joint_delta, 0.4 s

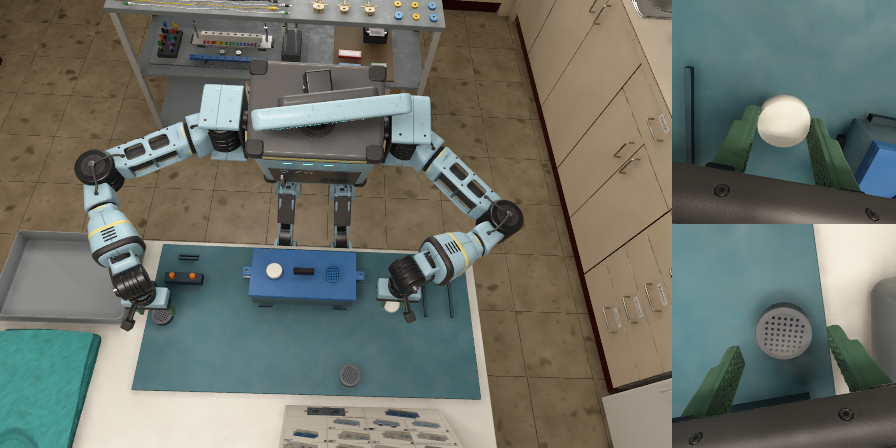R joints 108 69 -93 99 85 -80 30, 484 -424 72, 1 0 -100, 1 -100 0, 74. L joints 100 52 -78 116 82 -93 62, 451 233 109, 1 -1 -100, -2 -100 1, 43. Torso joints 420. Base. Camera 892 14 1358, -48 4 -88, -2 100 5

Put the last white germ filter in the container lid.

L518379503552517457669497 B500500500
